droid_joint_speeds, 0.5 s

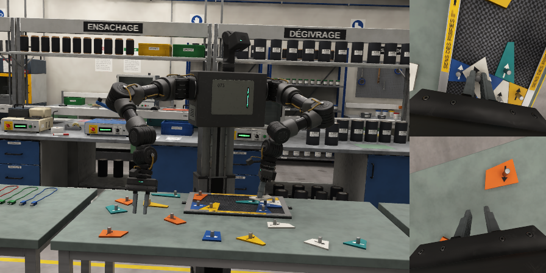R joints 85 55 -121 85 -42 -16 -40, 561 -504 69, 31 -12 -94, -36 -93 0, 28. L joints 78 13 -108 101 -61 -11 -114, 425 40 73, -6 -19 -98, -95 32 0, 13. Torso joints 890. Base. Camera 2172 -731 581, -95 28 -14, 28 96 4

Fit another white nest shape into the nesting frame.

[-0.14, -0.04, -0.01, -0.74, 0.28, 0.45, -0.41, 0.74, 0.01, -0.30, -0.11, -0.06, -0.01, 0.12, -0.61, 1.00, 0.005, 0.000, 0.000, 0.000]
